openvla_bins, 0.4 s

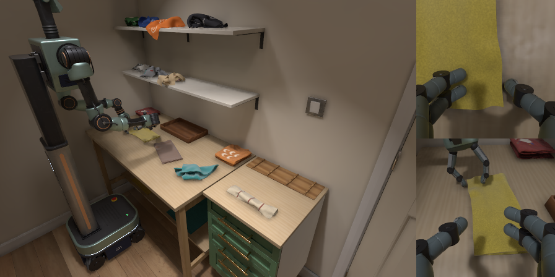R -454 -83 1635, -48 15 86, 78 -37 50, 44, tips 0 -31 146, 12 30 147, -12 30 147. L -610 -65 1812, 37 86 36, -72 51 -47, 46, tips 0 32 145, 12 -31 147, -12 -31 147. Base. Camera 816, -3 -88 -48

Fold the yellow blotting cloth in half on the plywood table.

128 128 128 128 128 128 89 128 128 128 128 128 128 128 128 128 128 130 128 127 128 128 90 128 128 128 128 128 128 128 128 128 128 128 128
